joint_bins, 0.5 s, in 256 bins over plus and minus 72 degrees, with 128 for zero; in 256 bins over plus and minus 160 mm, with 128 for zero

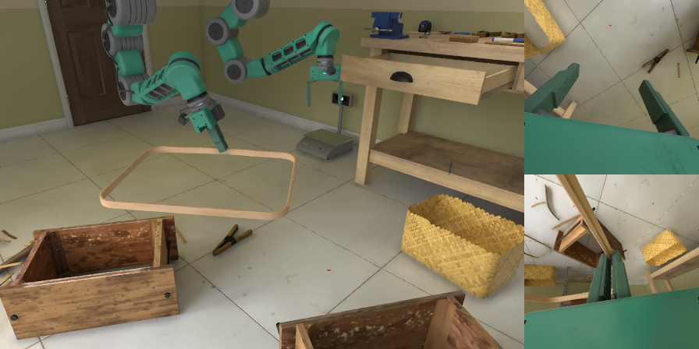R joints 3 -48 55 105 55 -116 1, 375 -190 675, 31 26 -91, -62 78 2, 6. L joints 25 -51 63 106 120 152 -136, 286 356 704, 8 -2 -100, -75 -66 -5, 104. Torso joints 71. Base. Camera 1165 -766 1067, -67 61 -43, 67 74 0

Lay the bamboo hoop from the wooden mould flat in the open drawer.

110 135 139 122 148 103 130 0 128 128 128 128 128 128 128 255 128 128 128 128
